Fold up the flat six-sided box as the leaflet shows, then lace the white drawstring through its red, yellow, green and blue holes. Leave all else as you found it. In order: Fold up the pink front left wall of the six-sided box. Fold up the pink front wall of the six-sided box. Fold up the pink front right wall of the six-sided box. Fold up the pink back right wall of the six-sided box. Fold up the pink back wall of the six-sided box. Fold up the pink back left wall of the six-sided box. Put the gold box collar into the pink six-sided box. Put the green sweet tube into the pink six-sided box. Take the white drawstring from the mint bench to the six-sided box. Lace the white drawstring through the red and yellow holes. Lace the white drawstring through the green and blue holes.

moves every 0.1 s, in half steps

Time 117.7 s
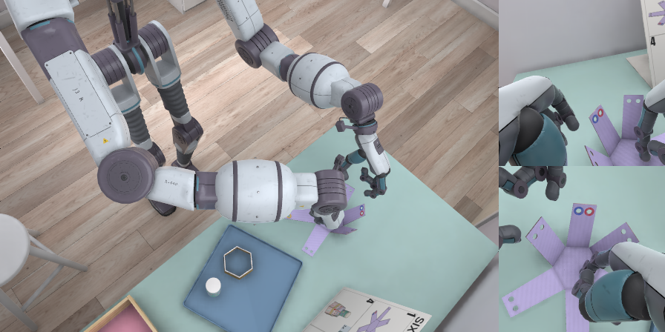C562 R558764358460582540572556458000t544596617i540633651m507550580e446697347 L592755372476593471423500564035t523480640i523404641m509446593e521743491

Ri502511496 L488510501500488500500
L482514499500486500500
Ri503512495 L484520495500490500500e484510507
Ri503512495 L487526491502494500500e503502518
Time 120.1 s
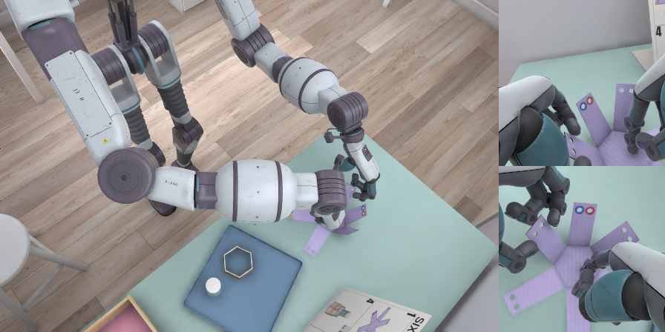C562 R559764358460582540572555459000t544596617i540637650m507550580e446697347 L587762370479593469417500556019t524470633i525416635m509446590e517745494

Ri499504498 Lm500500496
Ri499505498 Lm500500497
Ri499503499 Lm500500497
hold
hold
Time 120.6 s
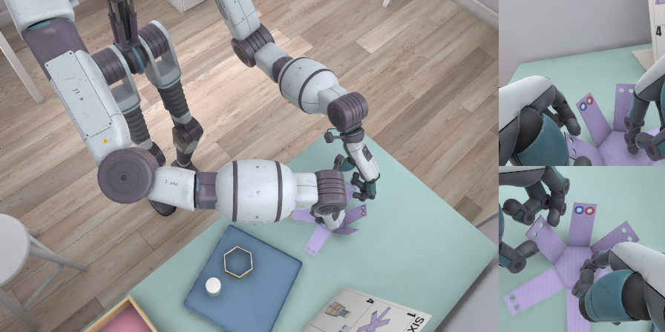C562 R559764358460583540572555459000t544596617i540637650m507550580e446697347 L587762370479593469417500556018t524470633i525416635m509446586e517745494

hold
R496510500
hold
Lt500499500i500503500
hold
Ri498502499
hold
R498504498 L500502500
R498494498 L498502500
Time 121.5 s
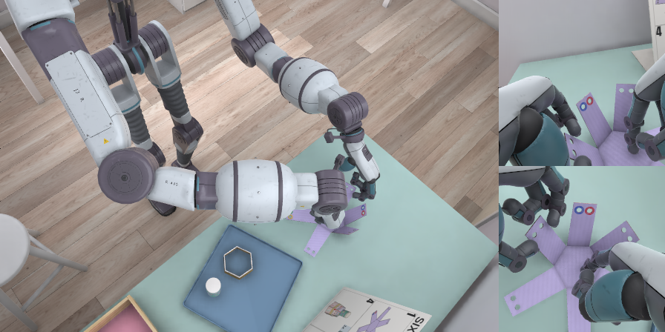C562 R559764358460582540572556459000t544596617i540638649m507550580e446697347 L587762370479593470417500556017t524469633i526417636m509446586e517745494

R498490500i498501499 L502500498498506500500
R500492500i500499500 L510498493498516500500
R500498500500500504500i501498501 L515500489500526500500t500498500i501503499
L517504487500532502500
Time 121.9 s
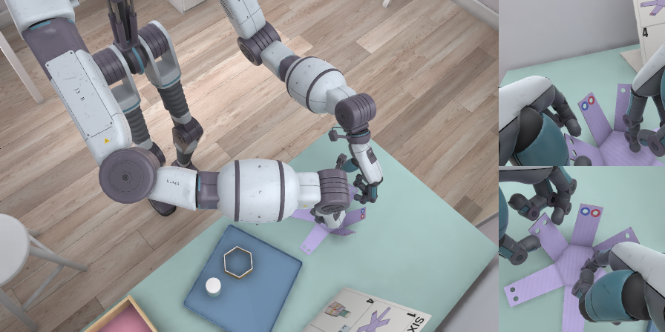C562 R558762358458581541571558459000t544596617i539637649m507550580e447696347 L589762368475593473426500567017t524469634i526417636m509446586e522743494

L519504485500536502500
L519502483498536502500i500503499
Ri501499500 L517500481498536500500t500499499
L513500481500536500500i500502499m500500501
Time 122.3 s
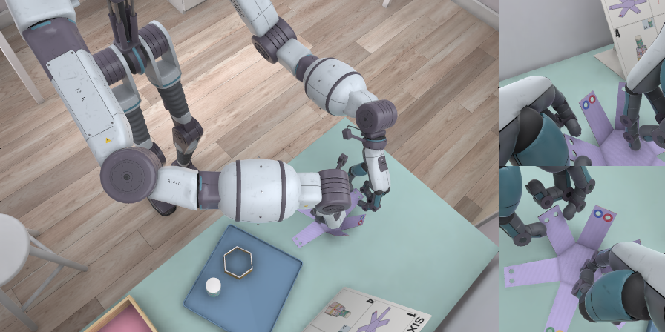C562 R558763358457581541570558459000t544596617i540636649m507550580e448696347 L593762364469593480447500585017t524469634i526417636m509446586e534736491

L513500481500536502500t500500499m500500502
L513502479500536502500m500500503
L511502479500536502500
L509500477500536500500t500498499i500503499
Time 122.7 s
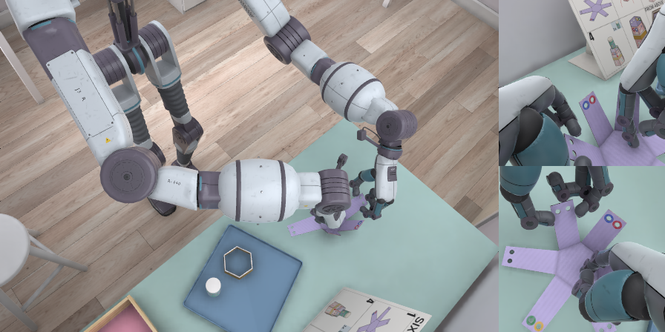C562 R558763358457581541570558459000t544596617i540636649m507550580e448696347 L595762360464593490471499596017t524469633i526417635m509446589e543728484

L507500478500536498500m500500499
L505500478500536494500m500500498
L503500480500534492500
L501500480500534492500m500500498
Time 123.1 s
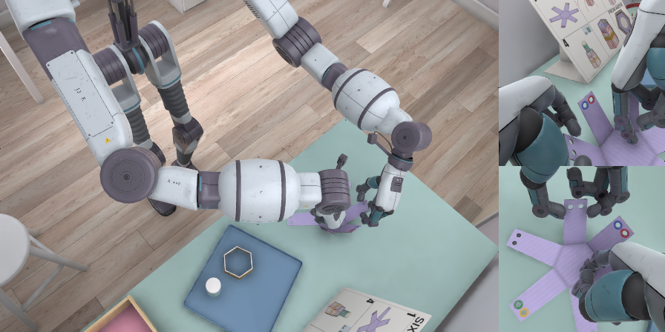C562 R558763358457581541570558459000t544596617i540636649m507550580e448696347 L596762356467594499498501600017t524469633i525417636m509446587e549720473

R500504500 L501500480500532494500m500500499
R498508500 L499500482502526494500
R498514500 L499500488502516496500t500499500i500502500
R498514500 L500502496500508498500t500500499i500501500
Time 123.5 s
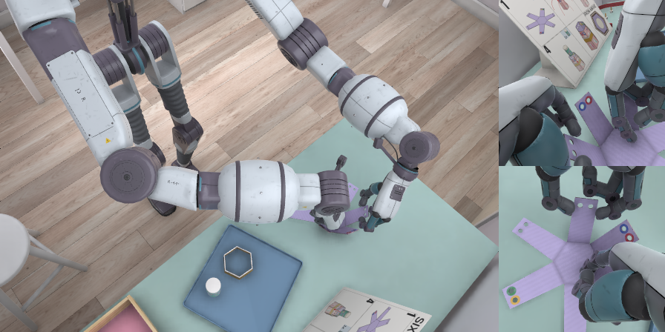C562 R558764358458581541571557459000t544596617i541635650m507550580e447696347 L596762353471596504514500599017t525469634i525417636m509446586e551713465

R498512500 Lt500501500i500499500
Ri499501500
Lt500503501i500495500m500500502
Ri499502500 Lt500506500i499493499m500500504
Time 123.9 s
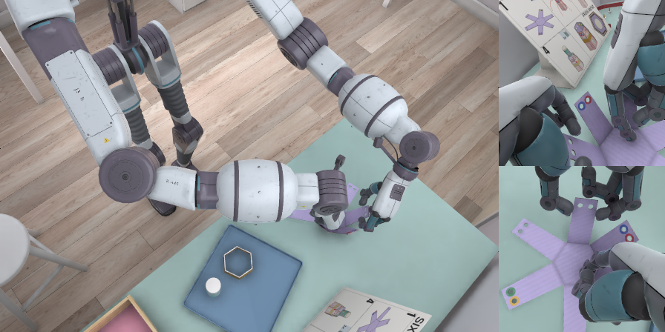C562 R559764358459582540572556458000t544596617i540634650m507550580e447697347 L596762353471596504515500599020t524471634i525414636m509446587e551713465

Ri499503499 L506482498t500503500i500497499m500500505
Ri500504499 L514452497t499504500i499496500m500500504
Ri500505498 L523442509500494496500t500502500i500498500m500500503
Ri500505498 L530460532501484488500t499504503i499496501
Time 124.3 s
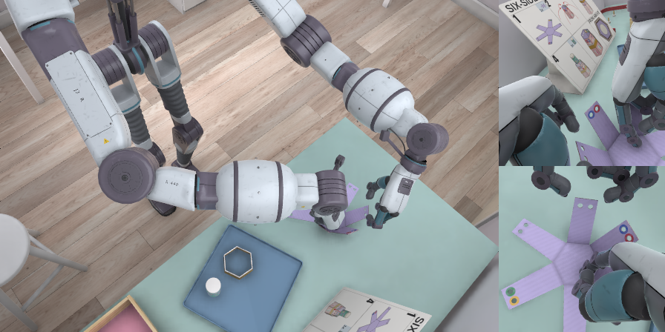C562 R558764358459582540572556458000t544596617i540634650m507550580e446697347 L599753354473596503511500599027t524475634i525409635m509446592e553711466

Ri499506498 L533484552501474484500t500502502i500497500
L536492560501470482500t500501500
L534500558499470480500t500499498i500500499
Ri500506498 L527508554499472480500
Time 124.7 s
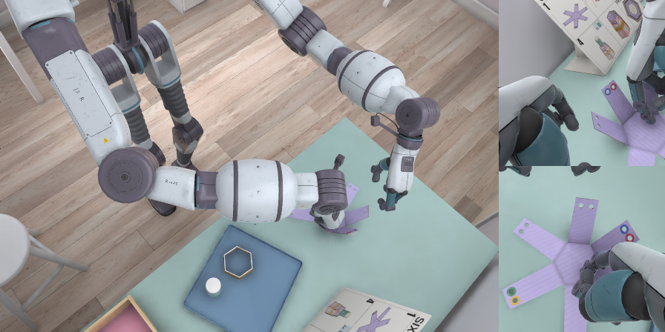C562 R558764358459582540572556458000t544596617i539634650m507550580e446697347 L607752367487599499489500599030t524477634i525407635m509446593e553718483

L517522547501470480500
Ri501507497 L508534538501470480500
L498548530501470480500
L490556527501470480500
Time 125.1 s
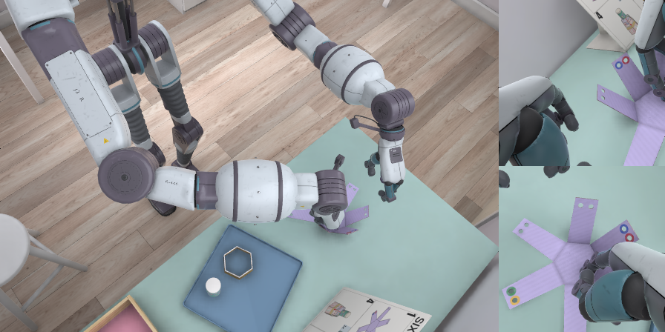C562 R558764358459582540572556458000t544596617i540635650m507550580e446697347 L608760375502600498467502595029t524476634i524408635m509446593e547726497

Ri500508497 L485560523501472480500
L487556519503474480500
Ri500508496 L491550513501480484500
L494546504502488492500
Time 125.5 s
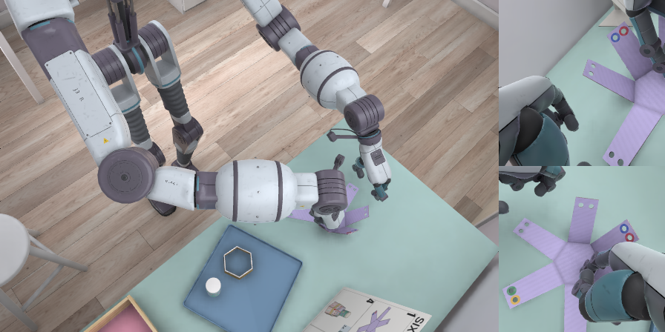C562 R558764358459582540572556458000t544596617i540635650m507550580e446697347 L606770379514599499452507588029t524476634i524408635m509446593e538734503

L498536502
L502518500
Ri500507498
Ri500507498
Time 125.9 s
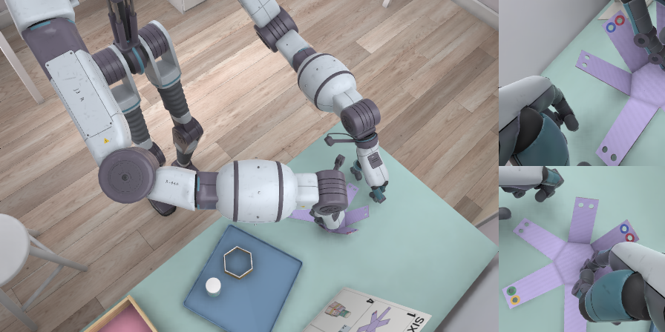C562 R558764358459582540572556459000t544596617i540635650m507550580e447697347 L606773379514599500451507587029t524476634i524408635m509446593e536736503

hold
Ri501508497 L500504498
hold
hold
L500502498
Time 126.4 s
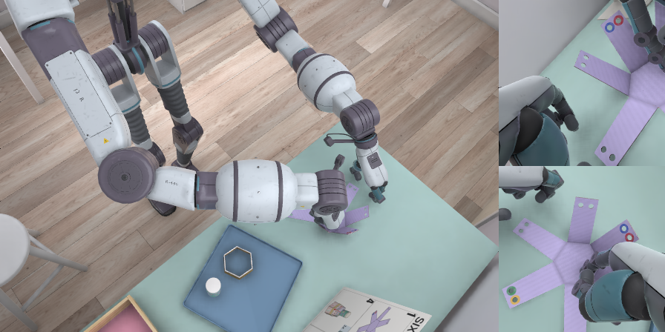C562 R558764358459582540572556458000t544596617i540635650m507550580e446697347 L606774379514599501452506587029t524476634i524408635m509446593e536736503

Ri500509496
L502502498
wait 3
Ri501509496
hold
hold
Ri501510496
hold
R500512500
hold
L502504498
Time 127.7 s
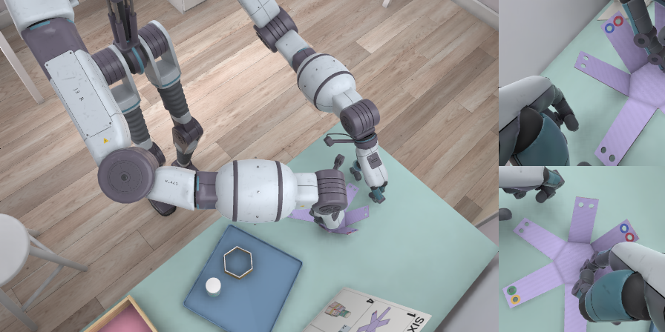C562 R558764358459582540572556458000t544596617i540636650m507550580e446697347 L606774379514599500452507587029t524476634i524408635m509446593e536736503

L500514496500498498500
L500522492498494498500
L498524492
Ri501510495 L502516496500498500500
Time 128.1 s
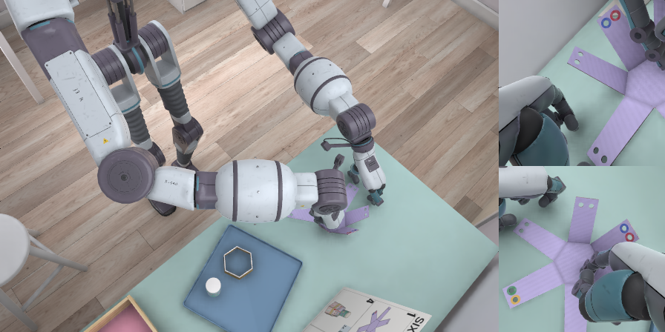C562 R558764358459582540572556458000t544596617i540636650m507550580e446697347 L605777378515599500449508586029t524476634i524408635m509446593e533737502

R500510498
hold
hold
L500504496
Ri500509497 L498504492t501501500
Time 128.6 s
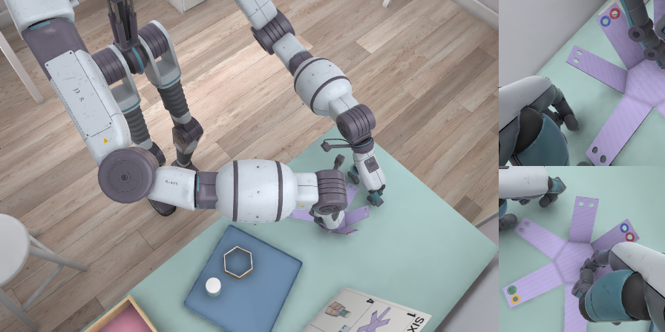C562 R558764358459582540572556459000t544596617i540636649m507550580e446697347 L605778378515599500449507586029t523476633i524408635m509446593e533737502

Ri500508497 L495504490
R502512498i500509497 L495504490
L495504490
L493504488t501500500
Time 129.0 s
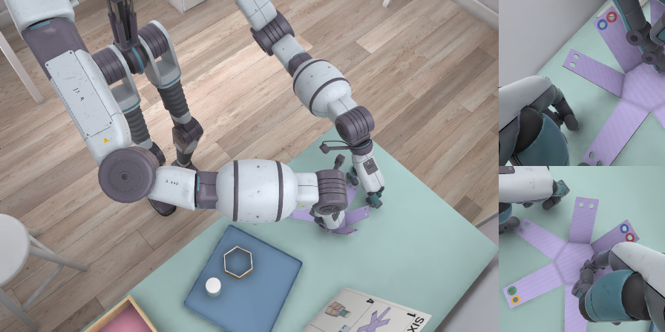C562 R558764358459582540572556458000t544596617i539636650m507550580e447697347 L604778376515599500449507586030t523477633i524408635m509446593e533737500

Ri501510495 L502502498
Ri502511495 L504504502
Lt503499500
Ri501510495
Ri501510495
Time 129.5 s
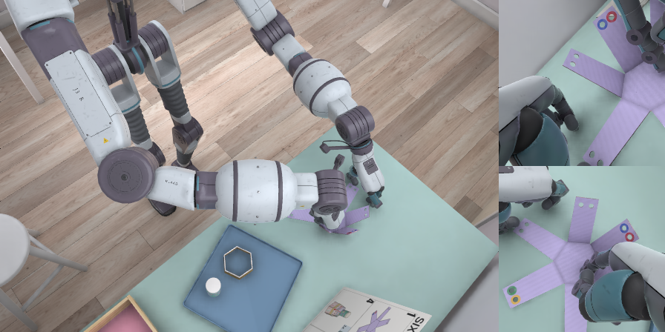C562 R558764358459582540572556458000t544596617i540636650m507550580e446697347 L604778377515599500449507586029t524476633i524408635m509446593e533737500

hold
hold
L500504494
L498504492500498500500
L495504490
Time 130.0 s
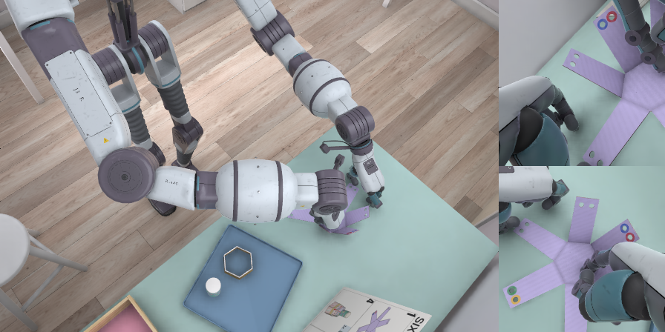C562 R558764358459582540572556458000t544596617i540636649m507550580e447697347 L604778377515599500449507586029t523476633i524408635m509446593e533737500

Ri502510496
L496502492
L496498492t504500499
L496494492
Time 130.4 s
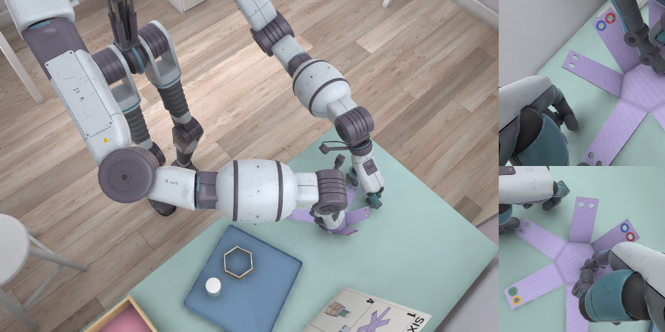C562 R558764358459582540572556458000t544596617i540637649m507550580e446697347 L604777376515599501449507586029t522476634i524408635m509446593e533737500

Ri502508496 L498488492t505500499
R500510500 L495484490
Ri503508496 L493478488
Ri503507497 L491470487490500501500t505499499
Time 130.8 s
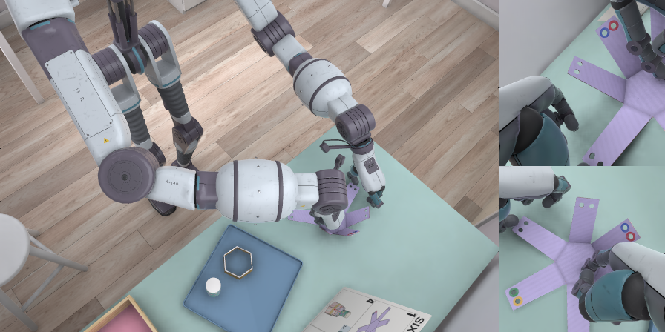C562 R558764357459582540571556458000t544596617i539639648m507550580e446697347 L603774375515599500449507586030t523477633i524408635m509446593e533737499

L487464485478500503500t505499499
Ri503505498 L483462483470500504500t506499499
Ri503504499 L481458479466500504500
Ri503502499 L478458473462498506500t506499499
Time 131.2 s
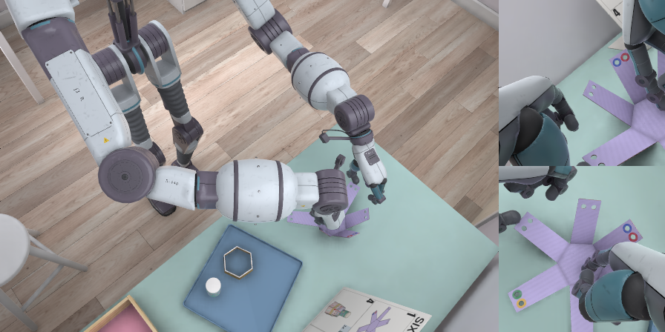C562 R559764357459582540571556457000t544596617i540641648m507550580e447697347 L601764372513597482450522584029t524476632i524408635m509446593e531739504

L474462467460496506500t505499500
Ri503500500 L472470464464496506500t504500501
Ri503499500 L472476462470498508500t501500501
Ri502499500 L474478460477498511500t497501501
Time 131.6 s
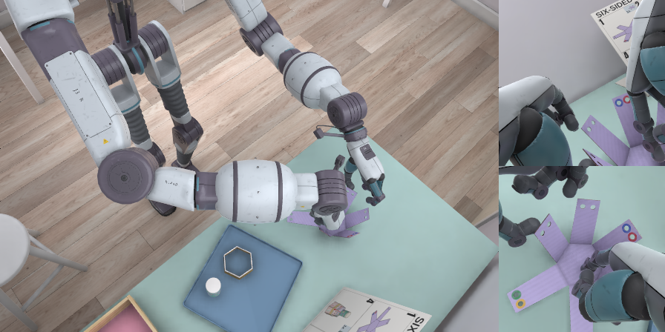C562 R558764357460582540571555457000t544596617i541640648m507550580e446697347 L594756364508591458447539575028t529475633i524408635m509446593e524743504

Ri502499500 L471488458479498513500t496501501
R498508504i501498501 L472496460481500513500
L472504462483500513500t498500500
R498510504i501497501 L476510465483500511500
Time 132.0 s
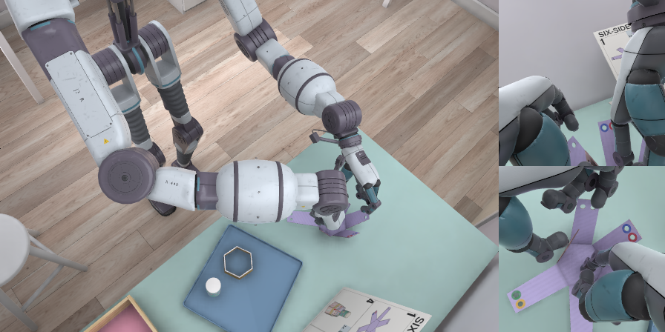C562 R559764357460582540571556457000t544596617i542639648m507550580e447697347 L588754355500584446442544569029t525476633i524408635m509446593e519745499

Ri500497502 L478518469485500511500
Ri500496502 L482524475490500507500
L485528479
Ri500496501 L487530483498500500500
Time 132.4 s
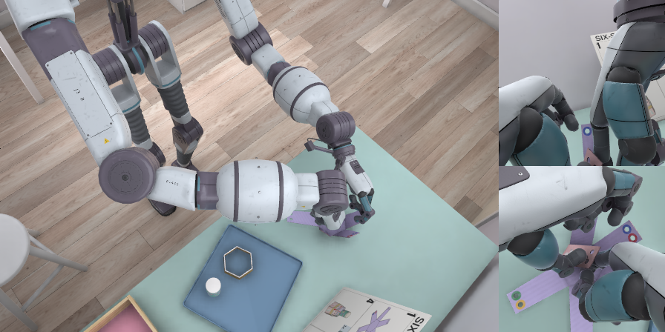C562 R559764357460582540571556457000t544596617i541638649m507550580e447697347 L584758349495580440440546566029t524476633i524408635m509446593e515746497

Ri500498501 L491530487
Ri499497501 L493528490
Ri498496501 Lt501503503
L495520490t502504504
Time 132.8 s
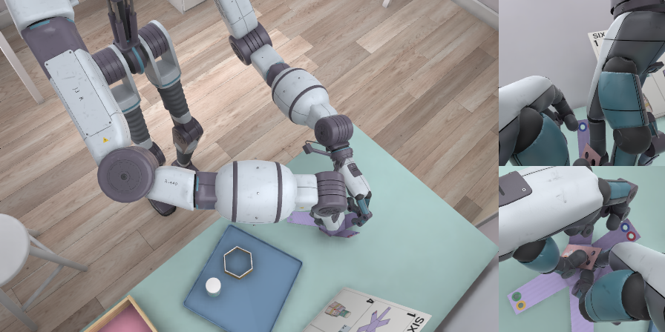C562 R559764357460582542571556457000t544596617i542638649m507550580e446697347 L583760348495580440440546566026t523473630i524408635m509446593e515746497

Ri498495502 Lt502505504
Lt502506505
Ri498494502 Lt502507505
Ri498494502 Lt502508505
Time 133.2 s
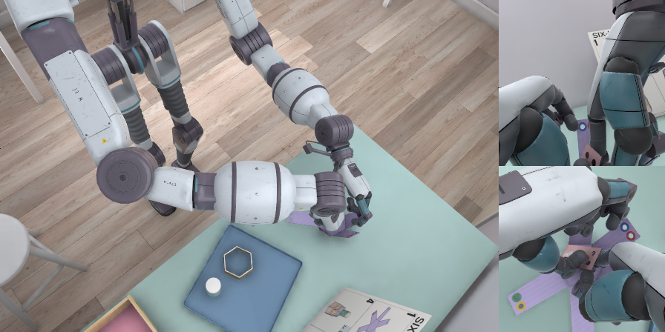C562 R559764357461582542571556457000t544596617i541637649m507550580e446697347 L583760348494580440440545566026t524473631i524408635m509446593e516746497

Ri498494502 Lt502508505
Lt502509505
Lt502509505
Ri498495502 Lt502509505
Lt501510505
Lt501510505
Lt501510505
Lt501511505
L494520492
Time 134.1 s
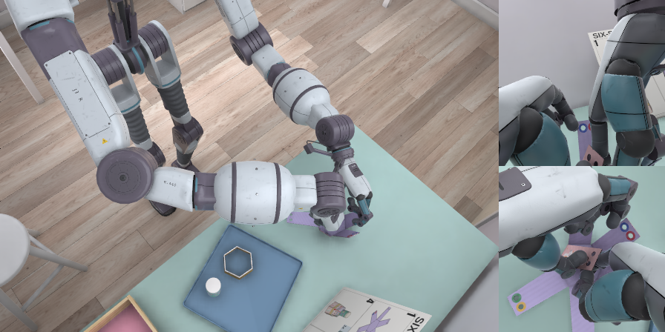C562 R558764357461582542571556457000t544596617i539635650m507550580e446697347 L583760348494580440440545566028t524475633i524408635m509446593e516746496

L502506502504494504500t501511505
Ri500497501 L513488517511490509500i500500501
L524468531517488513500
L533456544521486515500t501503502i500499502
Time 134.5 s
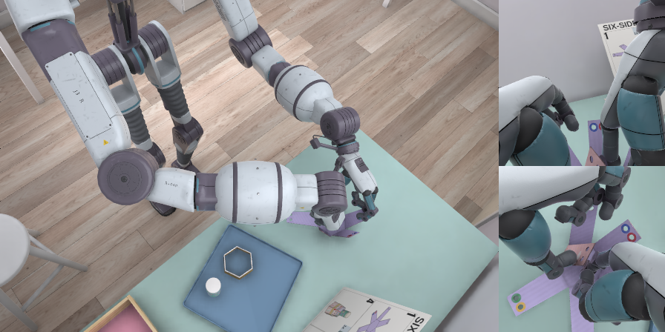C562 R559764357460582541571556457000t544596617i539634650m507550580e446697347 L587756353491585447433534566038t525485638i524408636m509446593e515746494

R496506504i502499501 L529468550523486517500t499495499i499498502
Ri501500500 L519494553525486519500t498493499
R498510502i501501500 L513508551525486519500t498495500i499498503
L511510549525486519500
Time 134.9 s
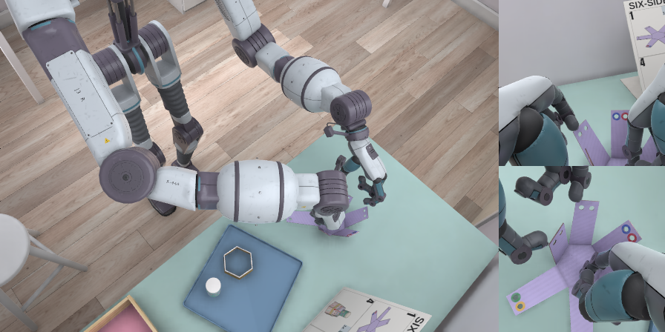C562 R559764357459582540571556458000t544596617i539633651m507550580e447697347 L590754364484590460423514563034t523479638i523405639m509446593e518745494

R496512504i502502499 L511512543523488517500t499501502i499498503
R496512504502500504500 L508510536519492515500t500501502
L505508522513496509500
Ri501503499
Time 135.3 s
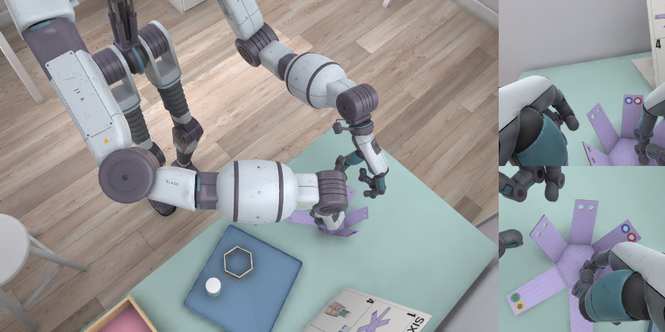C562 R558764357459582540571556457000t544596617i540633651m507550580e447697347 L591755371478592469419500559035t523480640i523403641m509446593e521743493

Ri501504498
Ri501505498
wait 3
Ri502505498 L502502502
hold
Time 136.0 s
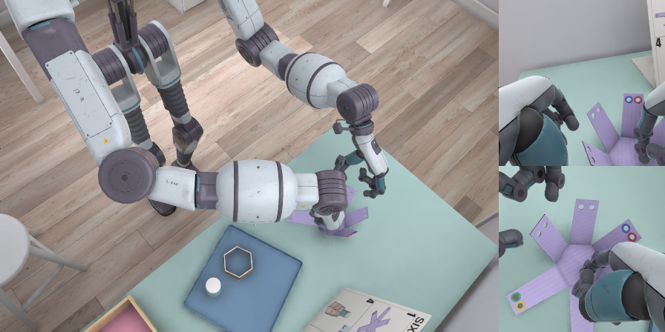C562 R558764357459582540571556458000t544596617i540634650m507550580e447697347 L591755371478593470420500559035t523480640i523403641m509446593e521743493

Ri502506498
hold
hold
Ri502507498 L494514494502492500500
Ri502507497 L487526489502488500500
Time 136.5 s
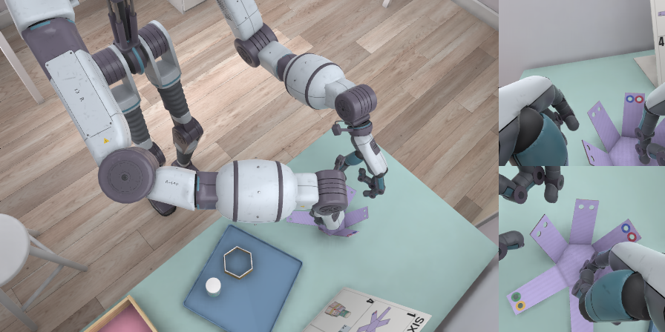C562 R558764357459582540571556458000t544596617i540634650m507550580e446697347 L591756371479593469418500558035t523480640i523403641m509446593e520744493

Ri502508497 L483536485500492500500
L489538485
Ri502508497 L495526490
Ri502508496 L502510496
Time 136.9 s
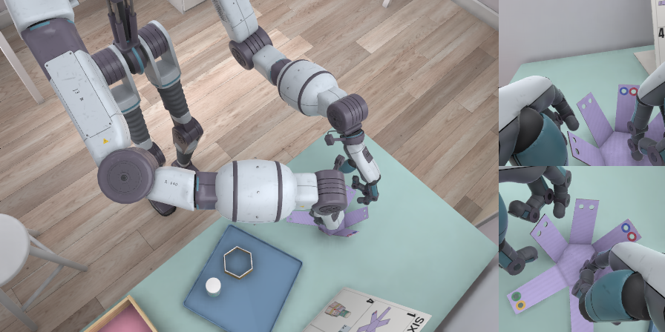C562 R558764357459582540571556458000t544596617i540634650m507550580e446697347 L588762368480593469416500555035t523480640i523403641m509446593e516745491

R500510502i502509496
Lt501497496i501502497
Lt501494494i502506494
Ri502509496 Lt501491494i502509494
Lt500490497i501510497
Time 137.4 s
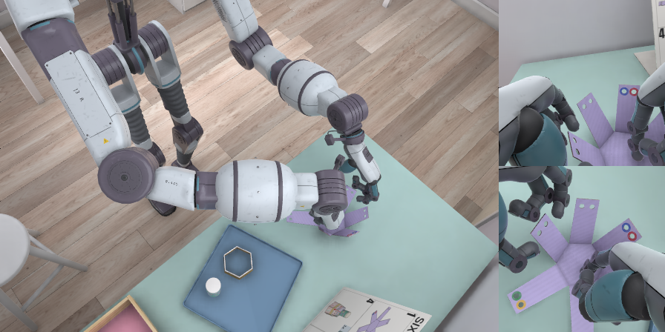C562 R558764358459582540571556458000t544596617i540635650m507550580e446697347 L588762368480593469416500555027t524474634i525409636m509446593e516745491

Lt500502501i500500499
Lt500502499i500499499m500500497
Lt500505499i500502500m500500501
Lt500498499m500500501
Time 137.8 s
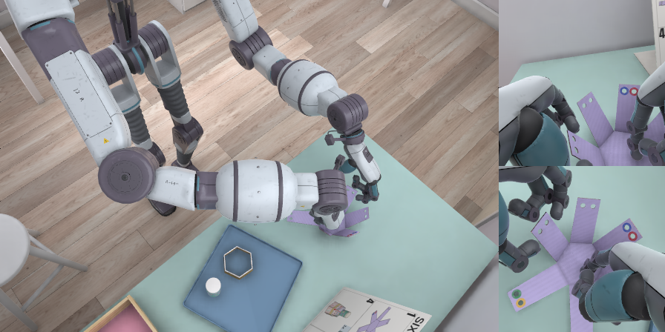C562 R558764358459582540571556458000t544596617i540636649m507550580e447697347 L588762368480593469416500555025t524474634i525411634m509446591e516745492

Ri502508497 Lt500495500i500504501
Lt500495500i500499500
Lt500496500i500499500
L500504500t500501500i500501500
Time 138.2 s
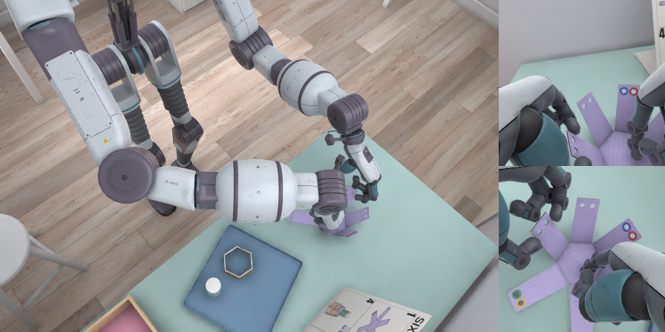C562 R558764358459582540571556458000t544596617i540636650m507550580e446697347 L588762368480593469416500555019t524469633i525414635m509446593e516745492

Lt500501499i500504499m500500498
Lm500500496
Lt500499499
Ri501507497 Lt500499500i500502500m500500496
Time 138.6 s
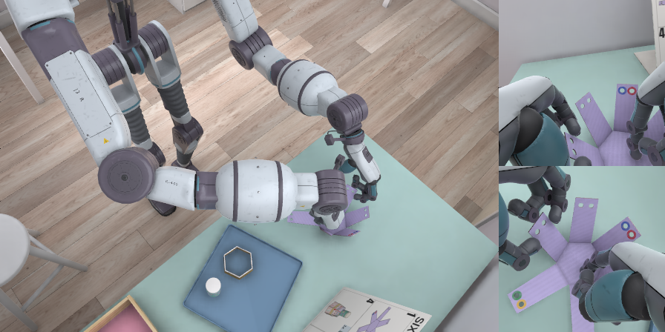C562 R558764358459582540571556458000t544596617i541637649m507550580e446697347 L588762368480593469416500555018t524470632i526416635m509446590e516745492

Lm500500497
Li500502500m500500497
Ri500507497 Lt500499500i500503499
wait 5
R500500500502500504500i500506497 L502502498
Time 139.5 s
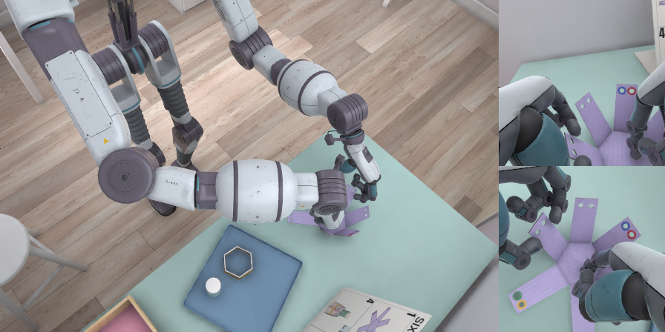C562 R558764358459582540571556458000t544596617i540637649m507550580e446697347 L588762368480593469416500555017t524469633i526417635m509446586e516745492

R500492500502500502500 L504500498
R500490498i500504498 L508500494500510500500
Ri500497502 L512498491500522500500
Ri500494503 L515502491500530502500
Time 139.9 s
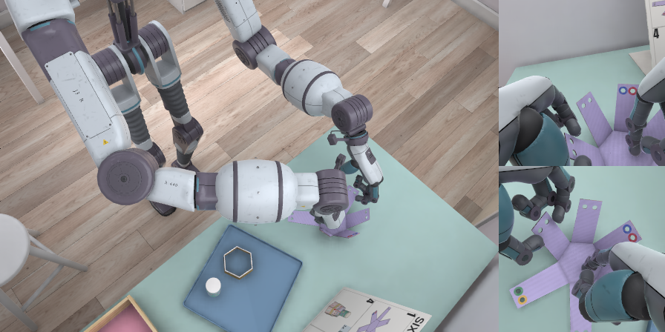C562 R558762357459582541571556458000t544596617i540642647m507550580e446696347 L589762367478593471421500561017t524469633i526417635m509446586e520744491

L517504489500536502500
L519502487500538502500
L517502485500538502500
L515502483498536502500
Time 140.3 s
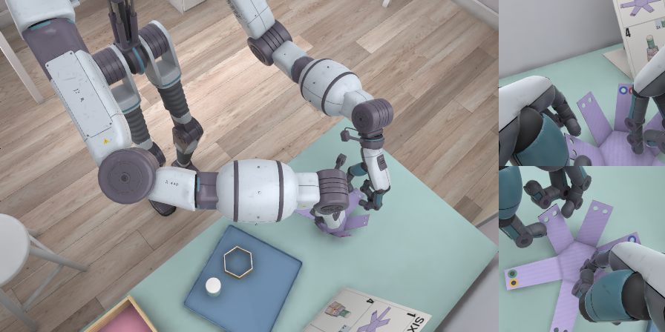C562 R558762358459581541571557458000t544596617i540637650m507550580e446696347 L593762364470593478440499580017t524469633i526417635m509446586e532737490

L513502483498536500500
L511502483500538500500
L511502481500538502500
L509502479500536502500
